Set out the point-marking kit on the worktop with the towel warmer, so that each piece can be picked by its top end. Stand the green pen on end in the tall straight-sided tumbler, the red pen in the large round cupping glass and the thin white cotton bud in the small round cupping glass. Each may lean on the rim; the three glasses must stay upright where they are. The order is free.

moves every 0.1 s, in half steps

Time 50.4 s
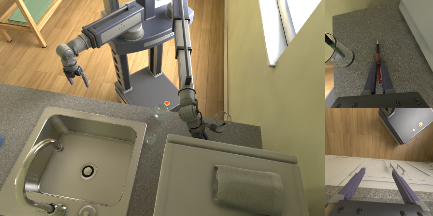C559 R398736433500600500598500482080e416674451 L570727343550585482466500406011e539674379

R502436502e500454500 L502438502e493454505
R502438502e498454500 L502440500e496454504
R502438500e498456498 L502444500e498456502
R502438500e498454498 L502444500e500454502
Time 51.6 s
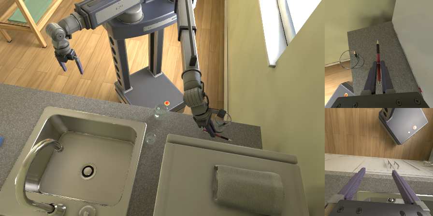C559 R398709433500600500598500482080e416646451 L570700343550585482466500406011e539646379

hold
hold
R502496502 L500498504498500502500
L487502511489492509500
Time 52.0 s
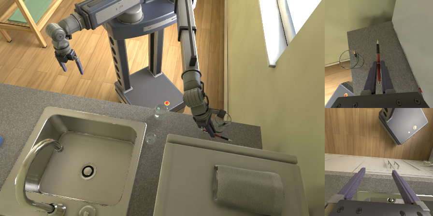C559 R398709433500600500598500482080e416647451 L570700343549585482466499406011e539647380

L472504519476482518500
L453506531463474528500
L438506540456466538500
L433502543455462544500
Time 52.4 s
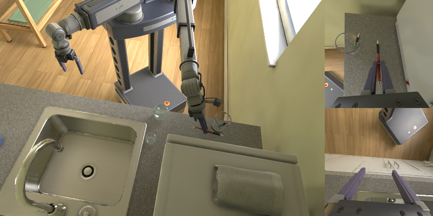C559 R398709433500600500598500482080e416647451 L561701349537587469486472405011e538647393

L431498543459462548500
L431492543461462550500
L431486543464462553500
L431482545466462557500
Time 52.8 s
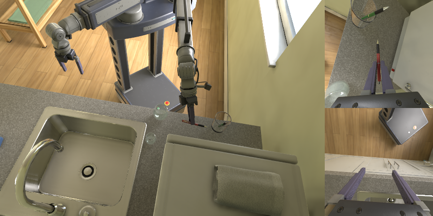C559 R398709433500600500598500482080e416647451 L548701356520586453521450416011e536647413

L431478547470462559500
L431474547474462560500
L431470547478462562500
L429468549481464564500
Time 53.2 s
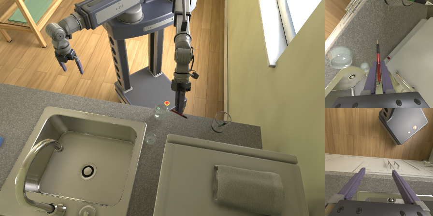C559 R398709433500600500598500482080e416647451 L530695367497577437569455443011e534647432

L430468551487466563500
L437478550496468558500
L447488545505474549500
L458498534508480535500
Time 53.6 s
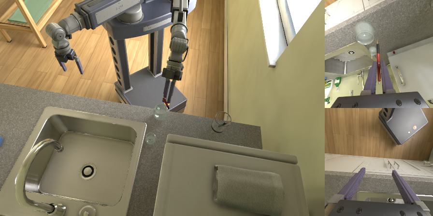C559 R398709433500600500598500482080e416647451 L518691377483571431591484461011e530647446

L473504525510486523500
L486504515509494513500
hold
hold
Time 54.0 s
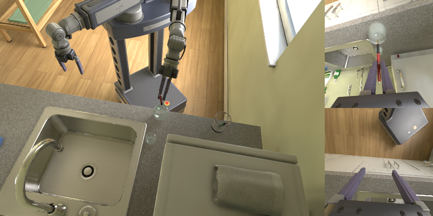C559 R398709433500600500598500482080e416647451 L513691381478572434595500469011e529647447

L504498500500500500500
hold
L502498500
R502502500 L502502500
R502514500e500516498 L502514500e498516500
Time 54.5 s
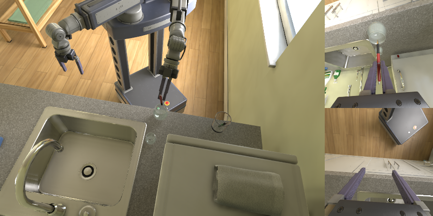C559 R398710433500600500598500482080e416647451 L513692381478572434595500469011e529647447

R502532500e500532500 L502532500e500532500
R502546500e500544500 L502546500e498544498
R502556500e500548500 L502556500e498548496
R502558500e500546500 L502556500e497546494
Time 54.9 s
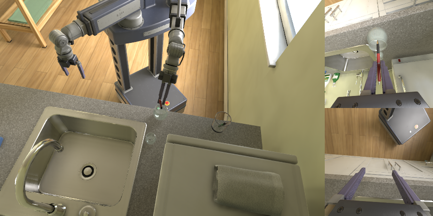C559 R398719433500600500598500482080e416655451 L513702381479572434595500469011e529655447

R502556502e500546500 L502554502e498546498
R502554502e500546500 L502550502e500546500
R502546500e500546500 L502540500e501546506
R502532500e500534498 L502526500e501534506
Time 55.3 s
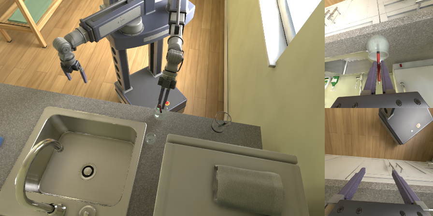C559 R398728433500600500598500482080e416665451 L513710381478572434595500469011e529665447

hold
hold
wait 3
L502498500500500500519
hold
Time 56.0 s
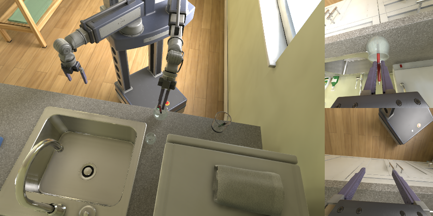C559 R398730433500600500598500482080e416667451 L513712381478572434595500469011e529667447

hold
hold
hold
hold
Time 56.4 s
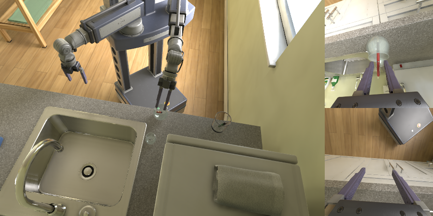C559 R398730433500600500598500482080e416667451 L513712381478572434595500469030e529667447

L505496509
L508494519498500502500
L512492535496500502500
L519490548496500502500
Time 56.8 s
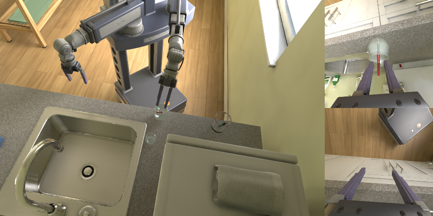C559 R398730433500600500598500482080e416667451 L514711385478570432595500469030e530667452

L524488563494500501540
L528486577492500503540
L526484579492500503540
L525486569494500503540
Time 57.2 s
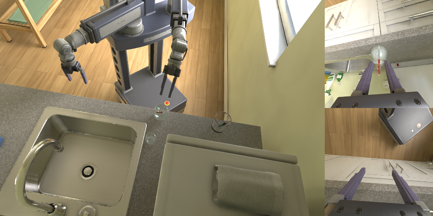C559 R398730433500600500598500482080e416667451 L519708400477566429595500469038e535667469

L521490554496500502540
L514492540496500502534
L510494523
hold
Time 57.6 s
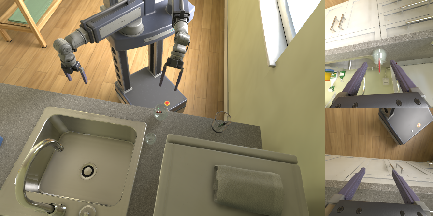C559 R398730433500600500598500482080e416667451 L522707409476564427595500469074e537667479

hold
hold
hold
L502498502
hold
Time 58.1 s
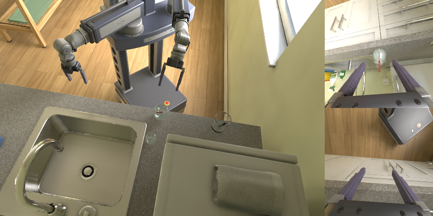C559 R398730433500600500598500482080e416667451 L522707409476564427595500469080e537667479

hold
hold
hold
hold
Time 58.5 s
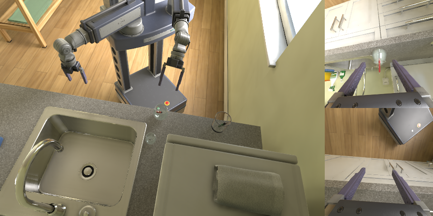C559 R398730433500600500598500482080e416667451 L522707409476564427595500469080e537667479

hold
hold
hold
hold
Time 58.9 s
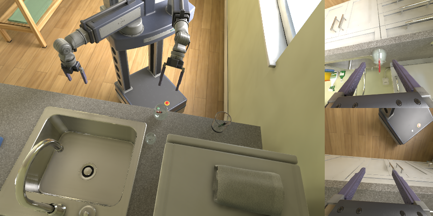C559 R398730433500600500598500482080e416667451 L522707409476564427595500469080e537667479

done
